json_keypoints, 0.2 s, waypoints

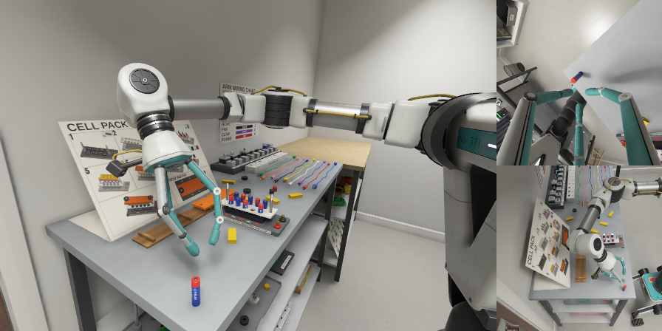R 469 111 88, -50 14 -86, 15 -96 -24, 29, tips 0 -20 200, 18 10 199, -18 11 200. Base. Camera 278 393 325, 35 -90 -27, -93 -37 5
{"arm": {"points": [528.9, 95.2, 190.7, 465.2, 134.9, 94.0, 472.5, 88.1, 82.3], "thumb": [0.0, -20.5, 199.5], "index": [18.2, 10.3, 199.4], "middle": [-18.1, 10.8, 199.9]}, "base": [0.0, 0.0, 0.000]}

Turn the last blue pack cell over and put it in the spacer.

{"arm": {"points": [528.8, 124.9, 179.6, 458.7, 165.9, 88.0, 466.9, 119.6, 74.1], "thumb": [0.0, -19.8, 199.3], "index": [18.1, 10.2, 199.4], "middle": [-18.1, 10.6, 199.9]}, "base": [0.0, 0.6, 0.000]}
